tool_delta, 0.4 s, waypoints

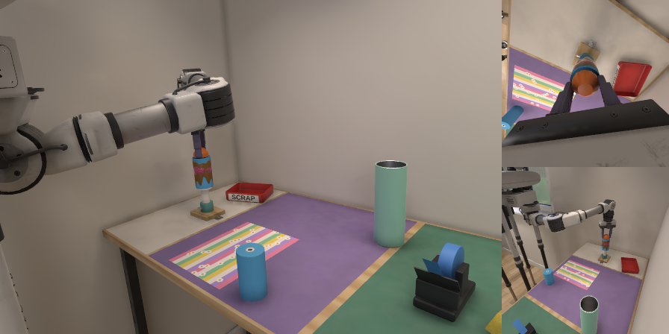R -177 216 1064, 0 100 0, 9 0 100, 46. Base. Camera 1232, -2 25 97, 100 7 0

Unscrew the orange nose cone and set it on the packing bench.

R501499499500500387490 B500500500
